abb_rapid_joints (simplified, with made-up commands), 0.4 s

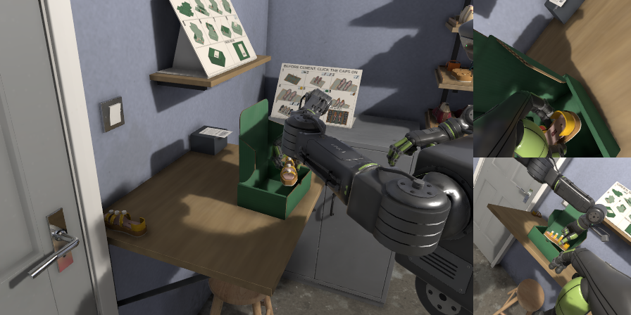R joints 62 99 -64 133 124 -35 -38, 348 -241 1053, 18 29 -94, 54 77 34, 72, tips 15 3 124, 24 90 126, 6 90 125, -10 40 66, -22 39 59. L joints 93 -6 -92 47 66 -101 85, 585 7 1013, -26 5 -96, -76 -63 17, 31, tips 15 -18 125, 23 -66 125, 7 -62 125, -10 -43 55, -22 -42 51. Torso joints 445. Base. Camera -236 701 1515, 78 -48 -41, -52 -86 1
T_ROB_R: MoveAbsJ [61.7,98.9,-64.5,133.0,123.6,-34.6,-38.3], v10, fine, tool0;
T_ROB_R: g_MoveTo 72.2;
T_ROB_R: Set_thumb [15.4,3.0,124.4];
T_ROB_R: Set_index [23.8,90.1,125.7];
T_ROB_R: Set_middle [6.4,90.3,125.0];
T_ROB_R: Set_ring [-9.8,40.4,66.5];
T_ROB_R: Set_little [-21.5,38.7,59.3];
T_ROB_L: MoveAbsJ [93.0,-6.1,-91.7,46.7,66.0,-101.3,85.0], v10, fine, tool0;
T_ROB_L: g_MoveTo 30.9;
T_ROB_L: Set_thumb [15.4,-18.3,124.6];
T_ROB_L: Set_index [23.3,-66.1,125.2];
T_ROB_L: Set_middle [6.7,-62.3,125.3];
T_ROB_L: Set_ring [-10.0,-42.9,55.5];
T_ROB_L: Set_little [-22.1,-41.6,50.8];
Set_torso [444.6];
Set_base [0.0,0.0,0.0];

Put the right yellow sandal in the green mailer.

T_ROB_R: MoveAbsJ [61.6,98.9,-64.8,132.9,123.7,-34.3,-38.7], v10, fine, tool0;
T_ROB_R: g_MoveTo 72.1;
T_ROB_R: Set_thumb [15.4,3.1,124.5];
T_ROB_R: Set_index [23.8,90.3,125.7];
T_ROB_R: Set_ring [-9.8,40.5,66.6];
T_ROB_R: Set_little [-21.4,38.8,59.7];
T_ROB_L: MoveAbsJ [87.2,-6.2,-94.2,46.7,63.5,-96.6,87.5], v150, fine, tool0;
T_ROB_L: g_MoveTo 15.4;
T_ROB_L: Set_thumb [14.4,-33.3,122.6];
T_ROB_L: Set_index [23.5,-64.8,125.3];
T_ROB_L: Set_middle [6.0,-50.3,120.2];
T_ROB_L: Set_ring [-10.1,-43.0,55.6];
T_ROB_L: Set_little [-21.7,-41.7,50.9];
Set_torso [446.4];
